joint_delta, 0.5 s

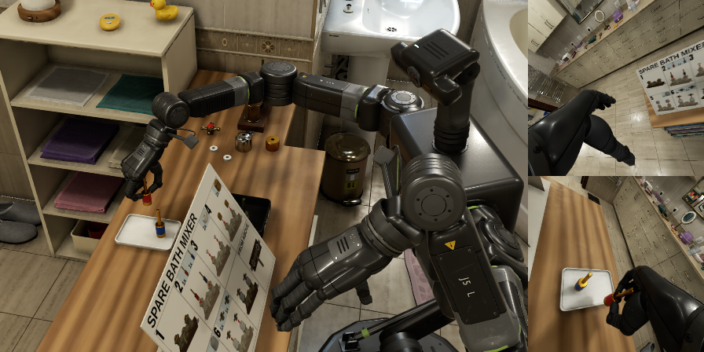R joints 95 42 -82 70 90 -58 -8, 665 -238 879, 0 0 -100, 83 56 0, 8, tips 18 31 106, 18 63 108, 6 44 64, -10 41 57, -21 40 52. L joints 130 65 -59 93 89 -115 27, 407 395 1214, 0 0 -100, -100 0 0, 96, tips 15 12 123, 21 -106 124, 4 -106 125, -13 -107 122, -28 -104 102. Torso joints 194. Base. Camera 579 870 1838, -14 -76 -64, -99 16 2

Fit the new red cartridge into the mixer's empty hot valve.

R524715479709466497627492t500505498i501494497m500501498r499501499l500501499 L500499500499499500499500 B500500500
